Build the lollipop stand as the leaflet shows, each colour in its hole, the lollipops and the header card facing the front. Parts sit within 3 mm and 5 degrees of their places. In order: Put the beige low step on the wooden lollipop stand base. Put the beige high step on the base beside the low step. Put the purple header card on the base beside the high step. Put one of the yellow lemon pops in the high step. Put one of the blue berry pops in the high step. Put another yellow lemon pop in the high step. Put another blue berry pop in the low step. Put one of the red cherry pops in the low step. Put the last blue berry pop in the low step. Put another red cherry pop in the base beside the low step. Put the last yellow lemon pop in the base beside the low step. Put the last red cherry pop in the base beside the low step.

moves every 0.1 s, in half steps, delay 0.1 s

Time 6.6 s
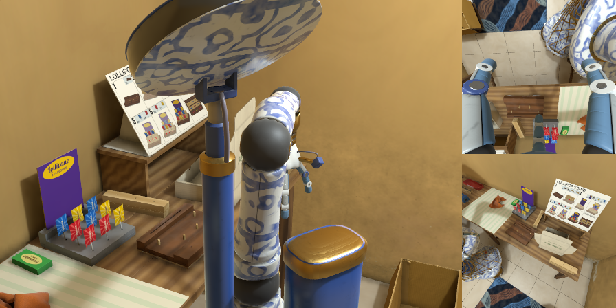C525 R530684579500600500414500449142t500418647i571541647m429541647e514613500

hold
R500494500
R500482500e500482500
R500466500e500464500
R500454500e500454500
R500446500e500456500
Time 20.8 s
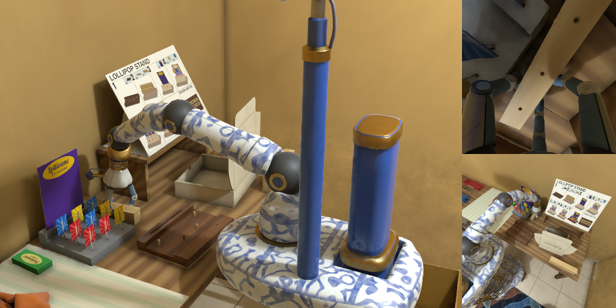C525 R403751682488599497536507593049t500461647i526515646m475515647e468651630

Ri496497500
Rm499500500
Ri496497500
Ri496497500
Rt500501500i496497500
Ri495496500
Rt500501500i499498499
Rt500505499i495496497m506496498
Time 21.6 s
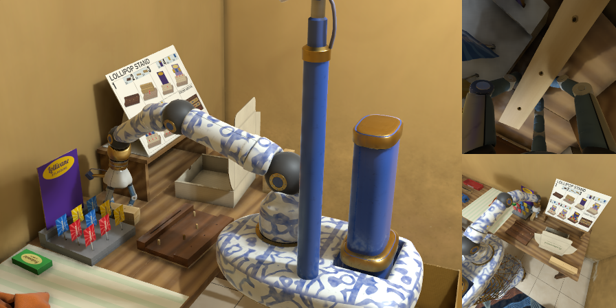C525 R403751682488599497536507593046t500460647i521513647m474515647e468651630

Rt500510498i490493495m511493496
Rt500513496i487491493m514492494
Rt500513497i490491495m509493496
Rt500514497i493491496
Rt500513497i492491495m506494497
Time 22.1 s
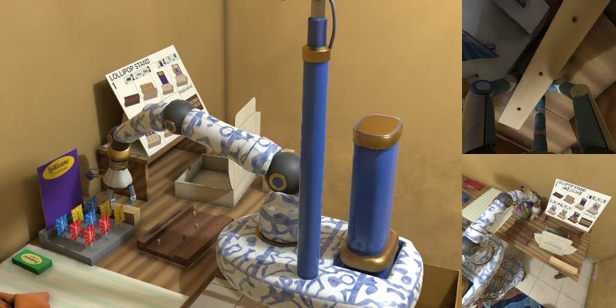C525 R403751682488599497536507593035t500461646i514512644m484512643e468651630

hold
hold
R509496498
R514490501i495491497m503494498
R520482502
R526476503
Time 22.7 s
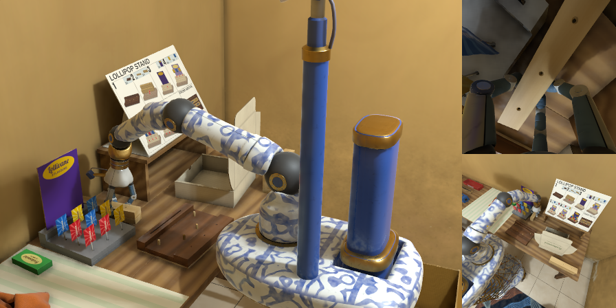C525 R405749682488599497536507593033t500461646i512512644m486512643e469648630

R529472506
R529474506
R524478503i496490496m502493498
R518484502
hold
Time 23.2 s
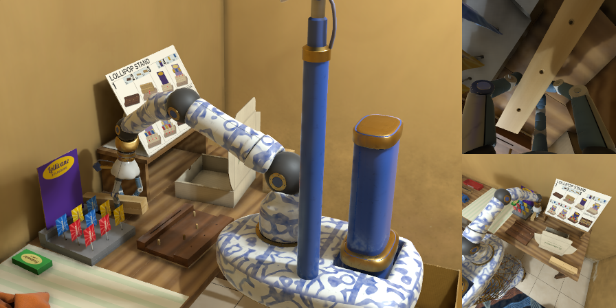C525 R410743684488599497536507593033t500461647i511512644m486512643e471641630

hold
hold
R513502498502500502500i497489497m501493499
R521504498501500504500
R529508498502500509500
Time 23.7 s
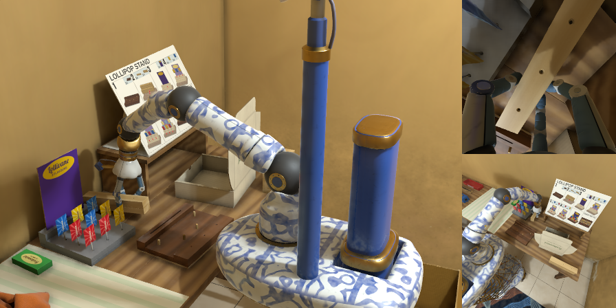C525 R412744684487599498536507593033t500461647i511512644m486512643e472640630

R537512497502500509500
R540512496502500509500
R539512498502500509500
R531510498502500509500
R525506499
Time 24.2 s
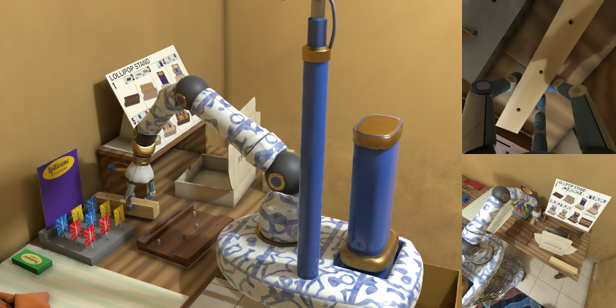C525 R420747684479598500535507593033t500461647i511512645m486512643e478633632

R515504497i498489496m500492499
R507500497500500502500
hold
hold
R504500499
R504504499
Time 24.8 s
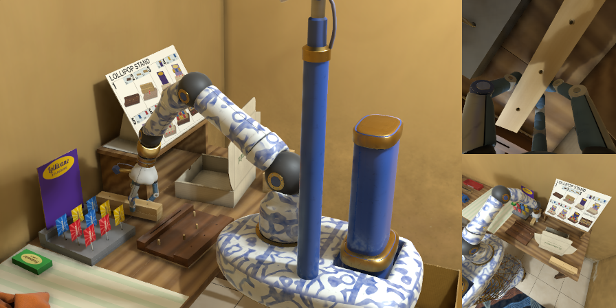C525 R422747683478598500535508593033t500460647i511511644m485511644e479632633

R504506499
R502508498i499489497
R502510498
R504510499
R504508499
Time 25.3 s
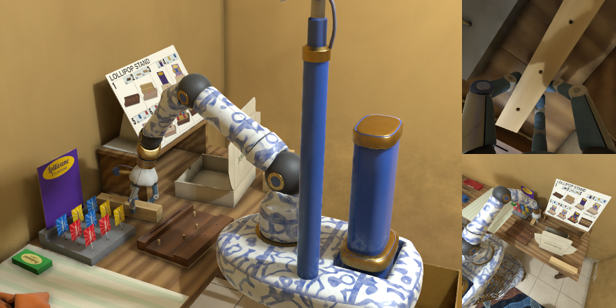C525 R422750684478598500535508593033t500460647i511511644m486511644e478634634

R505508497
R505508497
R504506499i495493496m503496498
R504498499
hold
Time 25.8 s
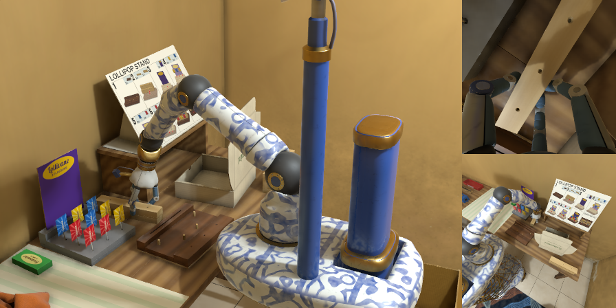C525 R422751684478598500535508593032t500460647i511511644m487511643e478634634

R503500496
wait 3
Rt500507499i498496498m501497499
Rt500499500i500499500m501500500
R504500501i501500500m499500500
Rt500499500i502501500m498501500
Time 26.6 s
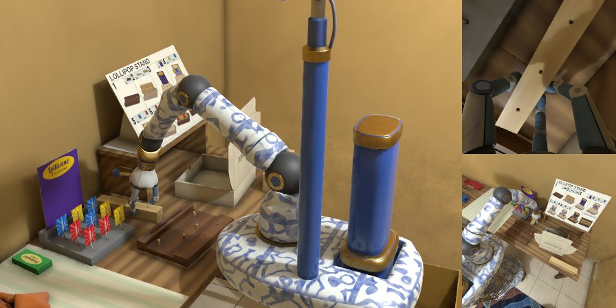C525 R422751683478598500535508593034t500459647i511512644m487512643e478634634

Rt500499500i502501500m497501500
Rt500498500i503501500m497502500
Rt500492500i514506502m486506502
Rt500487500i525511503m478510503
Rt500488500i526511502m477510503
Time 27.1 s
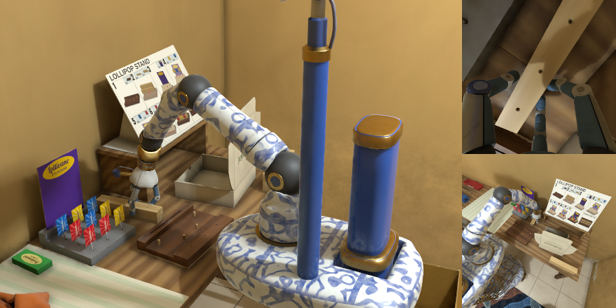C525 R422751684478598500535508593056t500451647i523517646m475517645e478634634

Rt500494500
Rt500500499m491504501
Rt500503500i504501500m496502500
Rt500504500
Rt500504500
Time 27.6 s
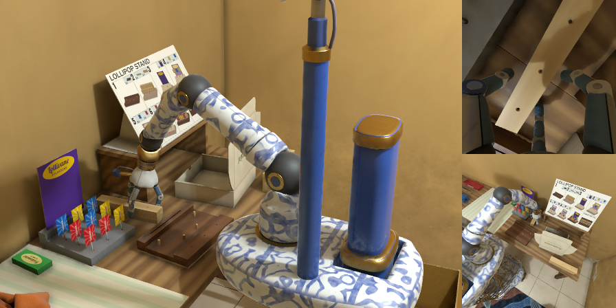C525 R422751684478598500535508593083t500447647i541524647m458525647e478634634

Rt500504500i501500500
hold
hold
R498500498500500498500
R494500499501500494500
R486500499501502486500
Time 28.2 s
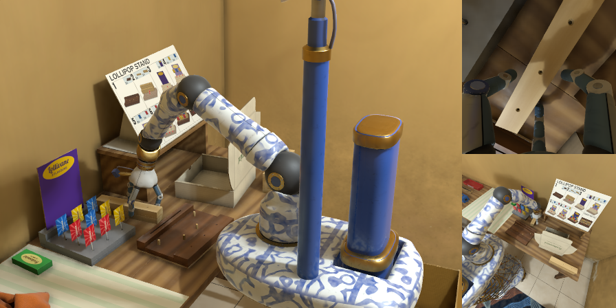C525 R421751684480598500535507594081t500451647i542524647m458525647e477635633

R480500500500502482500
R476498499500500480500
R478498500500500478500
R484498499501502484500
R493500496500500490500
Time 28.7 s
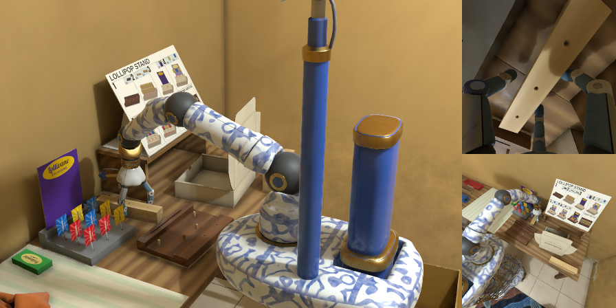C525 R415750684498600500537501593081t500451647i542524647m458525647e468647629

hold
hold
hold
Rt500505500i496498500m504497500
hold
Rt500505500i496498500m504497500
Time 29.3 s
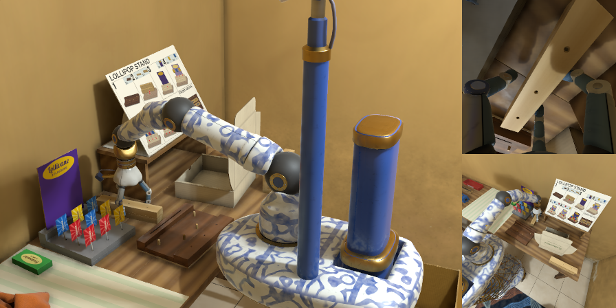C525 R415750684500600500536500593075t500455647i540523647m460523647e468648629

Rt500505500i496497500m504497500
Rt500505500i496497500m504497500
Rt500505500i496497500m505497500
Rt500506500i496497500m505497500
Rt500506500i495498500m505497500
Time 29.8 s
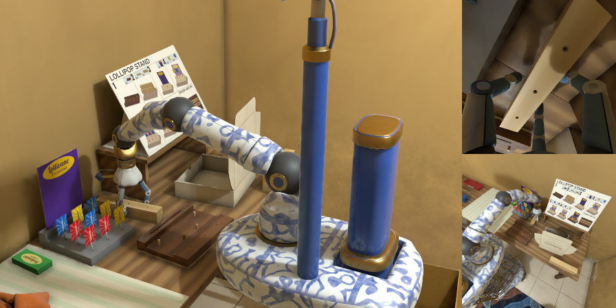C525 R415750684500600500536500593062t500462647i535520647m466520647e468648629

Rt500506500i495498500m505497500
Rt500506500i495497500m505497500
Rt500500499i496497500m500500499
Rt500500499i495496499
hold
Ri495496500m499500500
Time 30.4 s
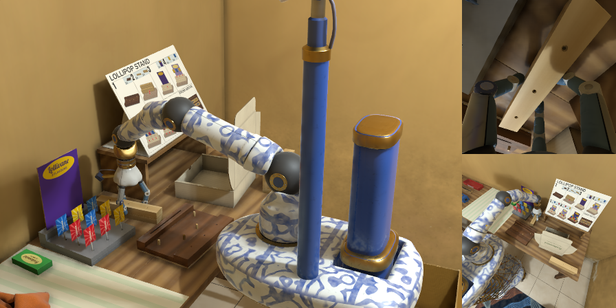C525 R414750684500600500536500593054t500464647i529518647m469519646e468648629

Ri500499500
Rt500506499i495496498m506496499
Rt500510497i490493496m511493497
Rt500513497i487491495m514492496
Rm510493497
